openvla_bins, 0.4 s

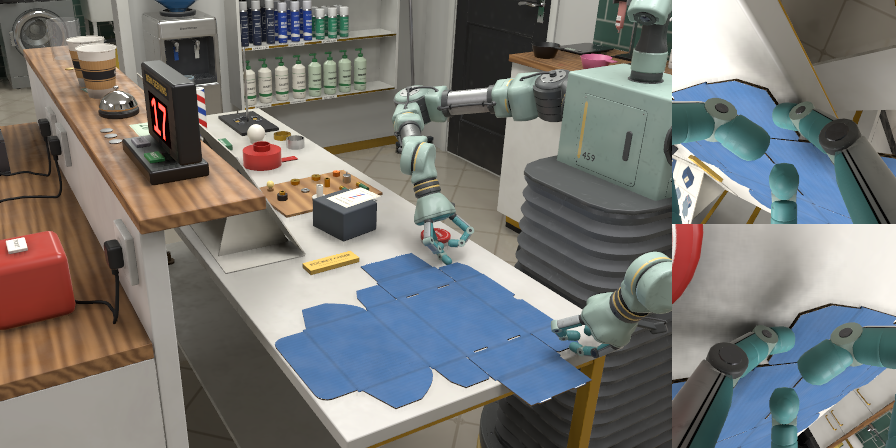R 251 79 1587, 27 96 -10, 40 -20 -90, 9, tips 0 0 146, 16 9 108, -16 10 108. L 435 220 1282, -27 55 79, 40 81 -42, 10, tips 0 0 146, 17 -9 108, -17 -10 108. Base. Camera 1531, 0 -91 -42

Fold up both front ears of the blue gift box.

130 122 122 133 127 130 17 128 128 128 128 128 128 128 128 128 126 119 127 123 130 126 18 128 128 128 128 128 128 128 128 128 128 128 128
